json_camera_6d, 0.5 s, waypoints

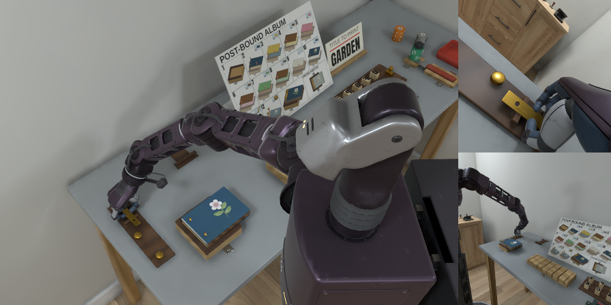R -280 170 1273, 0 64 77, -75 50 -42, 5, tips 15 25 90, 16 50 91, 5 37 56, -8 34 51, -18 33 46. Base. Camera 1895, 0 -64 -77
{"arm": {"position": [-0.280, 0.170, 1.273], "rotation": [0.656, 0.578, -0.486, -0.755, 0.502, -0.422], "gripper": 0.005, "thumb": [0.015, 0.025, 0.090], "index": [0.016, 0.050, 0.091], "middle": [0.005, 0.037, 0.056], "ring": [-0.008, 0.034, 0.051], "little": [-0.018, 0.033, 0.046]}, "base": [0.000, 0.000, 0.000]}

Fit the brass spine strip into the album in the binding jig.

{"arm": {"position": [-0.272, 0.138, 1.230], "rotation": [0.656, 0.578, -0.486, -0.755, 0.502, -0.422], "gripper": 0.000, "thumb": [0.016, 0.029, 0.088], "index": [0.016, 0.047, 0.089], "middle": [0.005, 0.038, 0.056], "ring": [-0.009, 0.035, 0.049], "little": [-0.018, 0.034, 0.045]}, "base": [0.000, 0.000, 0.000]}
